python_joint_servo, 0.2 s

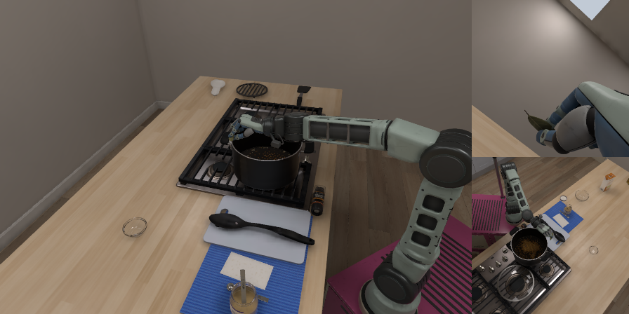R joints 77 -3 10 107 104 27 -106, 597 -589 264, 56 -46 -69, 50 -48 72, 0, tips 13 33 104, 14 42 105, 5 37 58, -8 34 51, -18 34 46. Camera 984 215 823, -36 -72 -59, -89 46 -3
arm.servo_j([1.343, -0.060, 0.173, 1.871, 1.812, 0.465, -1.844])
arm.gripper.move(0.000)
arm.move_thumb(0.013, 0.033, 0.104)
arm.move_index(0.014, 0.042, 0.105)
arm.move_middle(0.005, 0.037, 0.058)
arm.move_ring(-0.008, 0.034, 0.051)
arm.move_little(-0.018, 0.034, 0.046)

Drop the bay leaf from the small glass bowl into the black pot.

arm.servo_j([1.508, -0.103, 0.223, 1.896, 1.671, 0.560, -1.779])
arm.gripper.move(0.001)
arm.move_thumb(0.014, 0.038, 0.103)
arm.move_index(0.015, 0.039, 0.104)
arm.move_ring(-0.008, 0.035, 0.051)
